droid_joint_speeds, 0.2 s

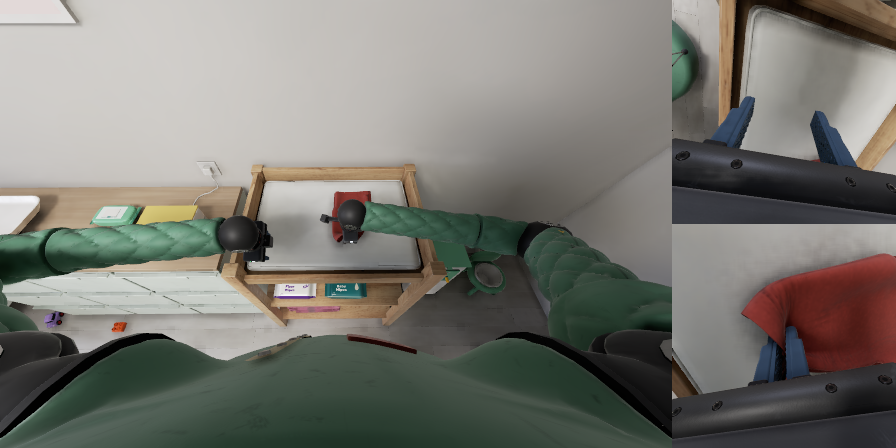R joints 46 37 -82 120 36 -87 -12, 571 -44 925, 25 1 -97, 97 5 25, 7. L joints 49 63 -86 142 32 -81 173, 477 229 1010, 34 0 -94, 94 1 34, 65. Torso joints 912. Base. Head 0 56. Camera 133 2 1658, 55 0 -83, 0 -100 0

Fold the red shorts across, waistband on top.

[0.00, 0.01, -0.02, 0.11, -0.16, -0.07, 0.08, 0.94, 0.00, 0.00, 0.00, 0.00, 0.00, 0.00, 0.00, 0.41, 0.000, 0.000, 0.000, 0.00, 0.00, 0.00]
